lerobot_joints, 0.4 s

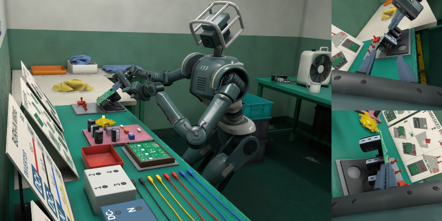R joints 31 62 -24 110 -86 42 -85, 536 -231 113, 63 67 -38, 59 -10 80, 1. L joints 41 22 -40 117 -128 54 -38, 480 -50 135, 46 -84 -29, -77 -22 -60, 48. Torso joints 263. Base. Camera 768 1534 528, -28 -92 -28, -96 28 5
{"right_j1.pos": 30.6, "right_j2.pos": 62.3, "right_j3.pos": -24.5, "right_j4.pos": 109.8, "right_j5.pos": -86.3, "right_j6.pos": 41.6, "right_j7.pos": -84.9, "right_grip.pos": 1, "left_j1.pos": 40.6, "left_j2.pos": 22.2, "left_j3.pos": -40.2, "left_j4.pos": 117.2, "left_j5.pos": -127.5, "left_j6.pos": 53.8, "left_j7.pos": -38.4, "left_grip.pos": 44, "t1.pos": 262.6, "forward.pos": 0.0, "left.pos": 0.0, "turn_left.pos": 0.0}

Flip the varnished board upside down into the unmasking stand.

{"right_j1.pos": 13.8, "right_j2.pos": 59.5, "right_j3.pos": -11.5, "right_j4.pos": 107.9, "right_j5.pos": -70.6, "right_j6.pos": 35.1, "right_j7.pos": -121.0, "right_grip.pos": 0, "left_j1.pos": 42.2, "left_j2.pos": 21.5, "left_j3.pos": -36.5, "left_j4.pos": 114.7, "left_j5.pos": -118.9, "left_j6.pos": 60.5, "left_j7.pos": -28.3, "left_grip.pos": 44, "t1.pos": 262.7, "forward.pos": 0.0, "left.pos": 0.2, "turn_left.pos": 0.0}
